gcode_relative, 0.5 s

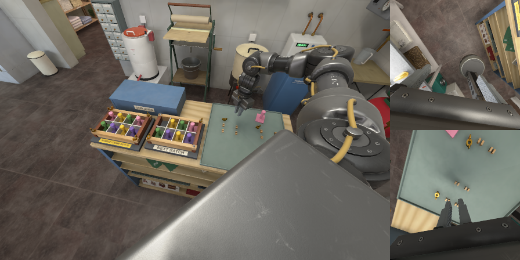R 435 -581 1007, 0 1 -100, -99 11 0, 16. L 414 481 1359, 0 0 -100, 0 -100 0, 110. Base. Head -36 53. Camera 110 -44 1606, 49 -36 -80, -59 -81 0

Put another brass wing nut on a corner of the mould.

T1 G91 G1 X-68.6 Y-93.7 Z-11.4 A0.1 B0.0 C-10.5 S16.4
